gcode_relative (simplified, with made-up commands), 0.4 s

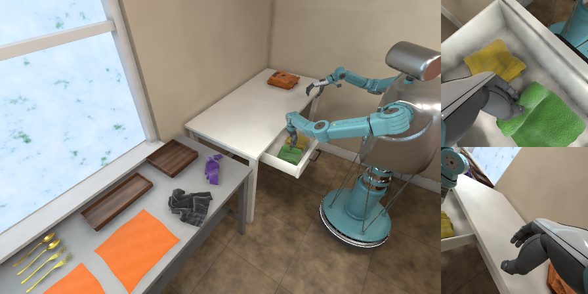R 564 -238 941, 22 10 -97, 87 43 25, 44, tips 15 18 125, 21 76 125, 4 77 125. L 517 143 727, -15 60 -79, 0 80 61, 9, tips 17 -35 125, 21 -60 125, 4 -59 125. Base. Camera 147 1337 1759, 49 -58 -65, -79 -61 -4

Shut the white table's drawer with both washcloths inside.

T1 G91 G1 X0.0 Y0.0 Z0.0 A0.0 B0.0 C0.0 S43.5
T2 G91 G1 X0.0 Y-0.5 Z0.4 A-1.0 B-0.4 C0.0 S23.6
T2 M100 (thumb) 0.7 4.5 0.1
T2 M100 (index) -0.1 -5.1 0.6
T2 M100 (middle) 0.1 -2.9 0.5
